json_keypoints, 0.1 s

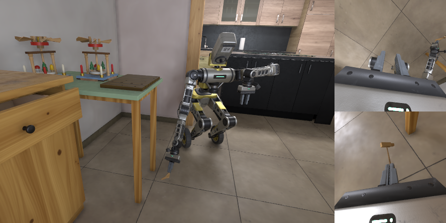R 425 -497 144, 57 -42 -71, -67 -73 -11, 1. L 412 39 645, 0 0 -100, -2 -100 0, 28. Base. Camera 1471 -818 1032, -90 25 -36, 25 97 4
{"right": {"points": [356.2, -447.0, 229.2, 431.4, -489.7, 145.4, 417.6, -504.8, 143.1]}, "left": {"points": [412.1, 39.4, 764.6, 411.1, 15.3, 644.5, 412.1, 63.6, 644.6]}, "base": [0.0, 0.0, 0.000]}

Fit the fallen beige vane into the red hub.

{"right": {"points": [354.7, -443.0, 234.1, 431.0, -482.5, 149.6, 416.9, -498.3, 146.9]}, "left": {"points": [418.1, 34.8, 754.3, 416.7, 10.8, 634.3, 418.4, 59.1, 634.3]}, "base": [0.1, 0.0, 0.000]}
